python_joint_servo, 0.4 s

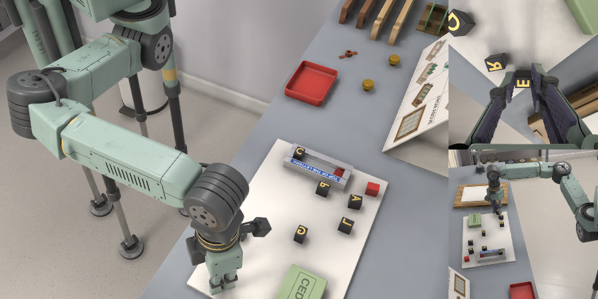R joints 67 109 -89 86 -72 92 -49, 741 -211 45, 0 0 -100, 93 -37 0, 23. Torso joints 590. Base. Camera 996 -419 786, -48 42 -77, 66 75 0
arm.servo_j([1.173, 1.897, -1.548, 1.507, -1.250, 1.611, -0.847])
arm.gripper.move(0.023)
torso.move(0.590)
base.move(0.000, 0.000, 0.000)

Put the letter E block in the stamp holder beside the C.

arm.servo_j([1.162, 1.964, -1.496, 1.511, -1.186, 1.659, -0.749])
arm.gripper.move(0.019)
